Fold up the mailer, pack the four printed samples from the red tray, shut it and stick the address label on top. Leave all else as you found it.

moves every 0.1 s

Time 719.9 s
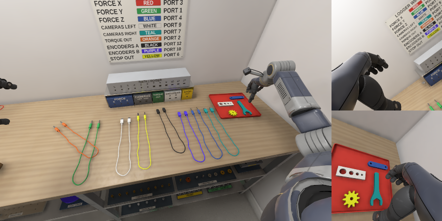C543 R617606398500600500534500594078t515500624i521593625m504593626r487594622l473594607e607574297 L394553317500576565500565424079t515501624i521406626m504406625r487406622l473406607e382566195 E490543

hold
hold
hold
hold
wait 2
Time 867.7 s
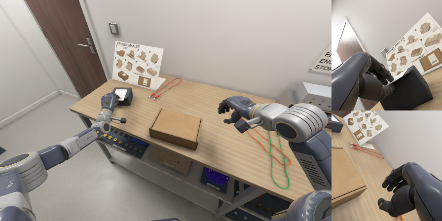C544 R558590339492594533475466591024t515527624i521566625m504566626r488567622l472569610e614599255 L425625409500550587499587450003t515463625i522446626m504445626r487448621l473445610e400592285 E495544

Lt501489496i499508497m500502498r500504500l500505500
Lt502478490i498514494m500504496
Lt504470485i498518491m501507494r501504498
Lt504474487i498518492r502507497
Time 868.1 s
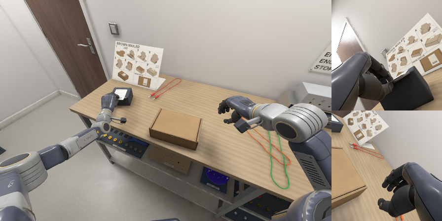C544 R558590339492594533475466591024t515527624i521566625m504566626r488567622l472569610e614599256 L425625409500549587499587451000t515459623i521447626m504446625r487449622l473449610e400592285 E495544

Lm501507497
Lt503475488r501506497
Lm500505498
Lt501474487
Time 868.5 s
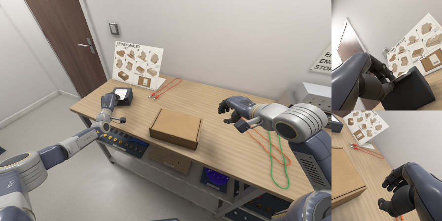C544 R558590340492594533475466591024t515527624i521566625m504566626r488567622l472569610e614599256 L425624409500549587499587451000t517460623i527449625m505448624r488450621l473450610e400591285 E495544

hold
hold
Li493517491
hold
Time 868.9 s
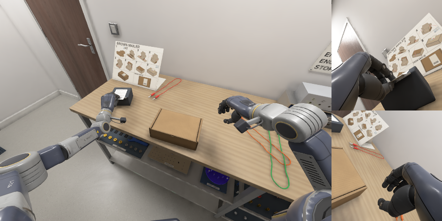C544 R558590340492594533475466591024t515527624i521566625m504566626r488567622l472569610e614599256 L425624409500549587499587451000t517459623i525449625m505448624r487450621l473450610e400592285 E495544

hold
hold
hold
L499500494
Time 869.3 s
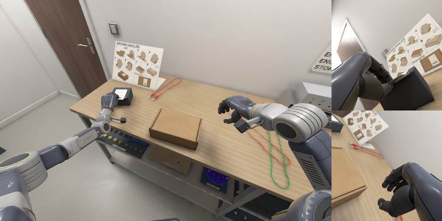C544 R558590339492594533475466591024t515527624i521566625m504566626r488567622l472569610e614599256 L425624409500549587499587451000t515459623i520448625m504447624r487449621l473450610e400591285 E495544

L499497488
L499495483e488500488
L500494478t504474487i500517492m500506497r501504498e488500486
L500493476
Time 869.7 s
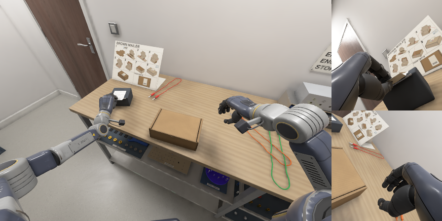C544 R558590339492594533475466591024t515527624i521566625m504566626r488567622l472569610e614599255 L425623402500550587499587450000t514457622i519448625m504447624r488452620l473450610e396592280 E495544

L500492480
L500487482
L500480480
L499474477
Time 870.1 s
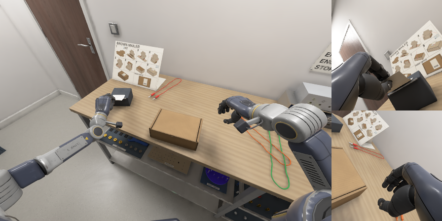C545 R558591339492594533475466591024t515527624i521566625m504566626r488567622l472569610e614599255 L425616394500550587499587450000t514456622i519447625m504446625r488453620l473450610e390592271 E495544

L499471473t504478489i501519492m501508496e483491479
L500471473e484488481
L500474476e486487483
L500484486e492492490
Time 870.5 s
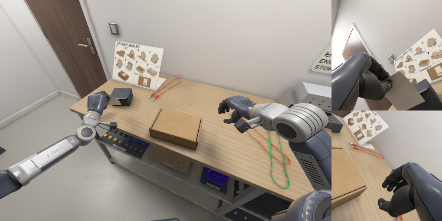C544 R558590340492594533475466591024t515527624i521566625m504566626r488567622l472569610e614599256 L425604384500550587499587450000t514456622i518448626m505447625r488453620l473450610e383587262 E495544

hold
hold
L500499499
hold
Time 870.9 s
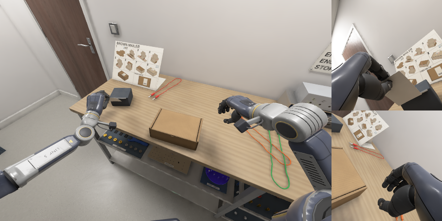C544 R558590340492594533475466591024t515527624i521566625m504566626r488567622l472569610e614599256 L425604383500550587499587450000t514456622i518448626m505447625r488453620l473450610e382587261 E495544

R500500499500499500500 L503498497500501500500
R497504506498491498500 L520493489500506499500
R494508514495483496500 L538487480500512499500
R492509517495480495500 L545485476500514500500e496492497
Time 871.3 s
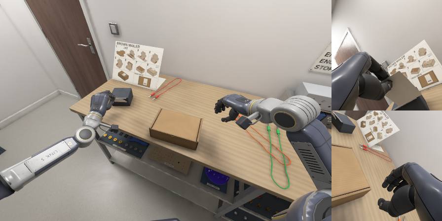C544 R557592343491595528462470588024t515527624i521566625m504566626r488567622l472569610e615597259 L434601379509550586496587450000t514456622i518448626m505447625r488453620l473450610e382586260 E495544

R492509517495479495500 L547486476500514500500e497490502
R492509516495479495500 L548488477500512500500e500493508
R492509516495479495500 L550490479500510500500e503495514
R492509516495479495500 L551492482500508500500e508496522
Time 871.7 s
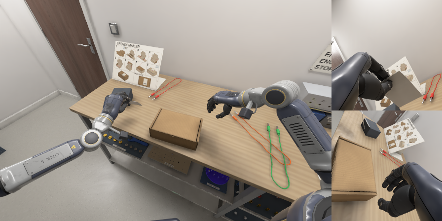C544 R553597350491598517434481573024t515527624i521566625m504566626r488567622l472569610e615590270 L456596369524550583486587452000t514456622i518448626m505447625r488453620l473450610e381582263 E495544

R492509517495479496500 L552495484500505500500e513500528
R491510517495479496500 L554498486500503499500e519505533
R491510516495480495500 L555500488e526508537
R492509516495480494500 L554501488e531511537
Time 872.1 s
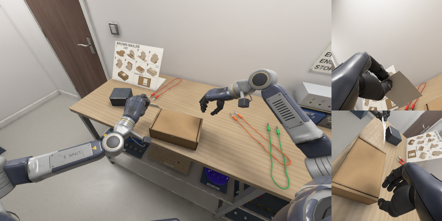C544 R549602357494600506413492549024t515527624i521566625m504566626r488567622l472569610e611585283 L480595363529550582484587452000t514456622i518448626m505447625r488453620l473450610e389584277 E495544

R492508514495481495500 L553501488t504479490i501519491m500509495e536514535
R494505508497488498500 L550502489e538515530
L546504489e538514525
L541506489e536512520
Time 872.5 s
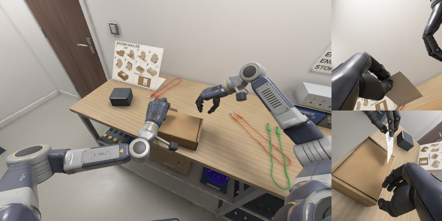C544 R547604361498600500405498533024t515527624i521566625m504566626r488567622l472569610e607581291 L504597358529550582485587452000t515457622i520448626m505447624r488453620l473450610e405590290 E495544

L536508490e533511516
L531510492
L525511493
L514507495
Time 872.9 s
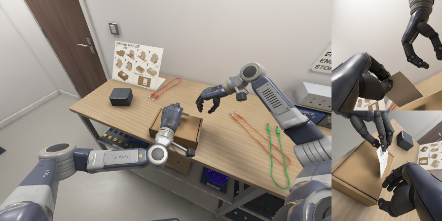C544 R547604361498600501406497533024t515527624i521566625m504566626r488567622l472569610e607581291 L516601355529550582485587452000t515457622i520448626m505447624r488453620l473450610e418595295 E495544

hold
hold
hold
hold
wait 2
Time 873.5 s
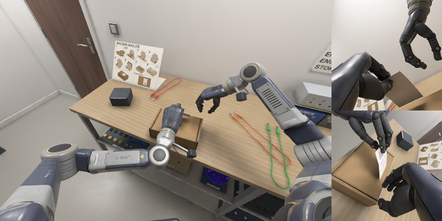C544 R547604361498600501406497533024t515527624i521566625m504566626r488567622l472569610e607581291 L517601355529550582485587452000t515457622i520448626m505447624r488453620l473450610e419596295 E495544

R498500500500500499500
hold
R499499499
hold
hold
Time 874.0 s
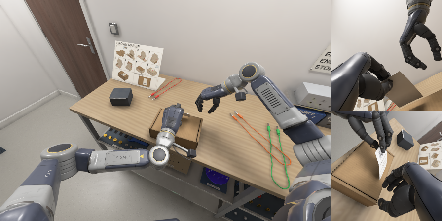C544 R547604361498600501406498533024t515527624i521566625m504566626r488567622l472569610e607580292 L517601355529550582485587452000t515457622i520448626m505447624r488453620l473450610e419596295 E495544

L501504503
L501508506
L500510501
R496500499 L498511493
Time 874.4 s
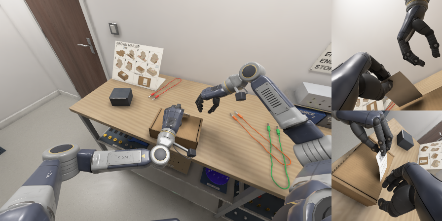C544 R547604361498600501406498533024t515527624i521566625m504566626r488567622l472569610e607580292 L518604357529550582485587453000t515457622i520448626m505447624r488453620l473450610e420597295 E495544

R484503503 L496512489e497503496
R471507507 L495511488500500501500
R466509508 L494512490498500501500
R466510508 L495513490497500501500
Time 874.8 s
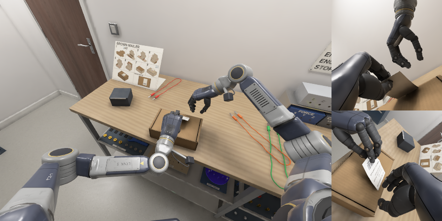C544 R537607364498600500406498533024t515527624i521566625m504566626r488567622l472569610e602581297 L516610352528551581484586452000t515457622i520448626m505447624r488453620l473450610e419599293 E495544

R469511508 L497513490496500501500
R472512507e485501513 L497511491496500501500
R477514505 L498507494
R483515504 L499502497499500501500
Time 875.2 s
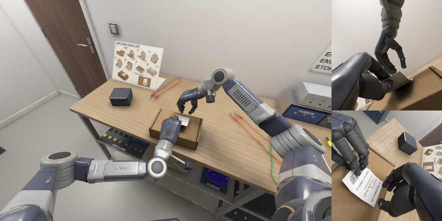C544 R526612368499600500406499533024t515527624i521566625m504566626r488567622l472569610e595582302 L515615349528555579483583447000t515457622i520448626m505447624r488453620l473450610e418601291 E495544

R489515502
R494514501
R497513500
R499512499
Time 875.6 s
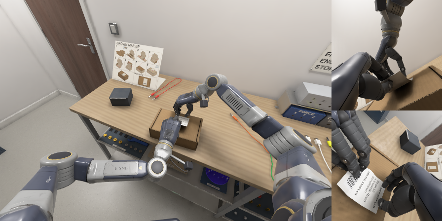C544 R522619369498600500406498533024t515527624i521566625m504566626r488567622l472569610e593585302 L515615349527556578482583447000t515457622i520448626m505447624r488453620l473450610e418601291 E495544

R500507498
hold
Lt504479491
hold
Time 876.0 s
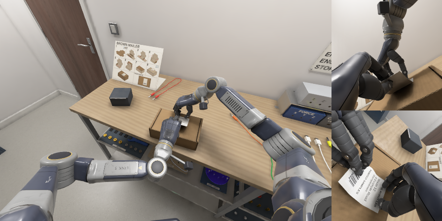C544 R522621369498600501406498533024t515527624i521566625m504566626r488567622l472569610e593587302 L515615349527556578482583447000t515457623i520448626m505447624r488453620l473450610e418601291 E495544

Lt503484493i499514493m500507496
R498499496 Lt501494498i500505498m500502499
R497499494 L500499499t500501500i501499500m500499500r500499500l500499500
R498501495 Lt500502500i501498500m500498500r500498500l500497500
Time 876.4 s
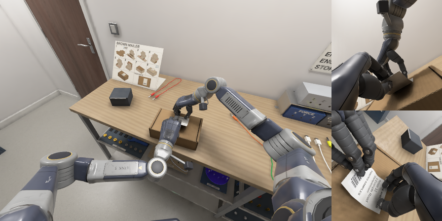C544 R521621368498600501406498533024t515527624i521566625m504566626r488567622l472569610e593587302 L515615349527556578482583447000t515458623i520447626m505446625r488453620l473450610e418601291 E495544

R499502496 Lt500503500i500497500m500497500r500496500l500496500
R499503497 Lt500504500i500496500m500496500r500495500l500495500
R499504498 Lt500510501i501491500m500493501r500488501l499489500
Rt500500501 L499499499t501512501l500492500
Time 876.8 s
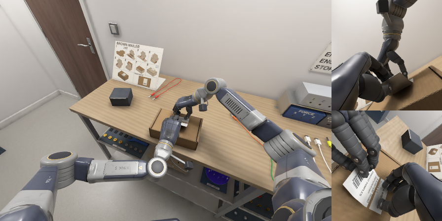C544 R521622367498600501406498533024t515527624i521566625m504566625r488567622l472569610e593587301 L515615349527556578482583447006t514463623i520442626m505441625r488446620l473443610e418601291 E495544

Lt501512501m500496500r500491502l500494499
L499499499t501509501l500495500
Rt501499501 L499499498m499499500r500497501
L498499494
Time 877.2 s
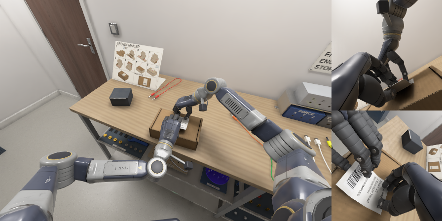C544 R521621368499600501406498533023t514528624i521566625m504566626r488567622l472569610e593587302 L515615349527556578482583447023t515475624i521437625m505437625r488437622l473436609e418601291 E495544

L497499489t501500500
L495499486t500498500e495500497
Rt498498500 L494498484t500497500e494499497
Rt496497500 L494498483t499496500
